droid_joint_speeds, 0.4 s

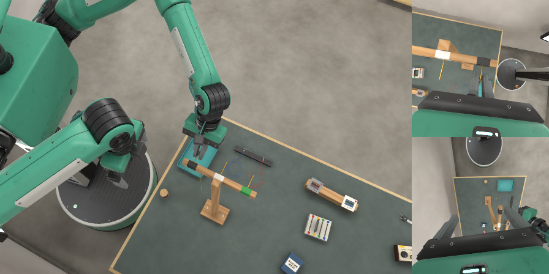R joints 143 31 -114 91 -46 97 -127, 524 -158 646, 0 0 -100, 0 100 0, 110. L joints 124 13 -125 80 -29 58 -58, 637 -31 449, -7 -43 -90, -99 16 0, 8. Torso joints 800. Camera 779 -352 1420, -13 36 -92, 95 30 -2

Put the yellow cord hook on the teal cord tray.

[0.00, 0.00, 0.00, 0.00, 0.00, 0.00, 0.00, 0.00, 0.02, 0.11, -0.01, 0.02, -0.05, 0.09, -0.06, 0.94, 0.000]
